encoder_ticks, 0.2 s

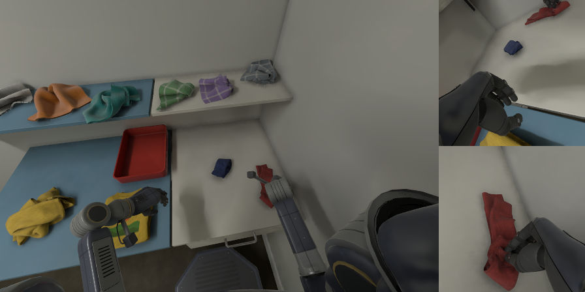R joints -19 -18 18 109 -19 -71 51, 355 -286 788, -7 7 -100, 70 -70 -9, 0, tips 13 42 124, 20 53 126, 3 52 125, -13 53 122, -28 53 110. L joints 10 -13 10 114 42 -84 -67, 349 172 851, 6 -7 -100, -64 76 -9, 23, tips 15 -28 124, 21 -66 125, 4 -66 125, -12 -66 121, -28 -68 109. Torso joints 636. Base. Head -10 52. Camera 110 -18 1490, 60 -10 -79, -17 -98 0
1829,1847,2254,3286,1833,1244,2628,0,13,42,124,20,53,126,3,52,125,-13,53,122,-28,53,110,2158,1901,2162,3347,2520,1088,1287,23,15,-28,124,21,-66,125,4,-66,125,-12,-66,121,-28,-68,109,636,0,0,2048,1935,2639

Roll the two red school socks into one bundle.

1834,1864,2271,3272,1841,1251,2604,25,15,25,124,22,71,127,4,66,125,-13,66,121,-28,67,110,2158,1901,2162,3347,2521,1088,1287,24,15,-28,124,21,-66,125,4,-66,125,-12,-66,121,-27,-68,109,636,0,0,2048,1935,2639
